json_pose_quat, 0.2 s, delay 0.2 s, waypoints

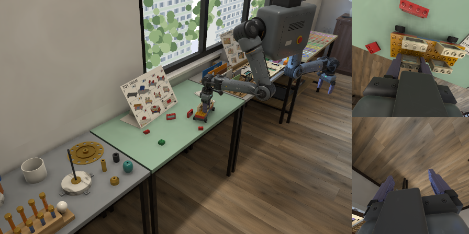R -55 -602 76, 0 0 -100, -97 26 0, 94. L 228 321 81, 0 0 -100, 50 -86 0, 47. Base. Camera -1004 1425 1080, 69 -48 -54, -57 -82 0
{"right": {"position": [-0.055, -0.602, 0.076], "rotation": [0.001, -0.608, 0.794, -0.001], "gripper": 0.094}, "left": {"position": [0.228, 0.321, 0.081], "rotation": [0.001, 0.966, 0.260, 0.001], "gripper": 0.047}, "base": [0.000, 0.000, 0.000]}

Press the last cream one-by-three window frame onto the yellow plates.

{"right": {"position": [-0.056, -0.603, 0.077]}, "left": {"position": [0.227, 0.320, 0.079], "rotation": [0.000, 0.965, 0.263, 0.001], "gripper": 0.037}, "base": [0.000, -0.001, 0.000]}
